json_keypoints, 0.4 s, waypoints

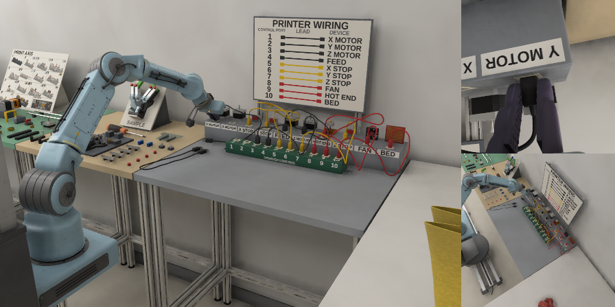R 797 -35 943, 68 0 -73, 0 100 -1, 15. Base. Camera -639 -989 1419, 80 49 -34, 52 -86 -1
{"arm": {"points": [715.4, -35.1, 1031.2, 797.1, -52.6, 943.4, 797.0, -18.1, 943.1]}, "base": [0.0, 0.0, 0.000]}

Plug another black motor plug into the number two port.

{"arm": {"points": [692.1, -39.5, 1098.3, 770.9, -57.2, 1006.6, 773.5, -11.8, 1011.6]}, "base": [0.0, 0.1, 0.000]}
